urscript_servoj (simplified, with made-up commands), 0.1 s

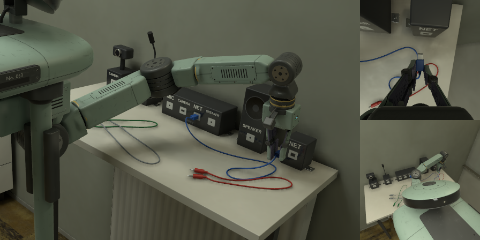R joints 22 111 82 67 83 102 95, 587 -514 71, 17 -5 -98, -8 -100 4, 16. Torso joints 614. Base. Camera -524 -810 592, 81 44 -38, 52 -85 11
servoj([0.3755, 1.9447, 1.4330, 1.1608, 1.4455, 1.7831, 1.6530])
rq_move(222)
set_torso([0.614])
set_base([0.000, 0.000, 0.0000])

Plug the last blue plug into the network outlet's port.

servoj([0.4524, 1.9257, 1.4870, 1.0087, 1.4806, 1.7953, 1.7789])
rq_move(237)
set_base([0.000, 0.000, 0.0003])
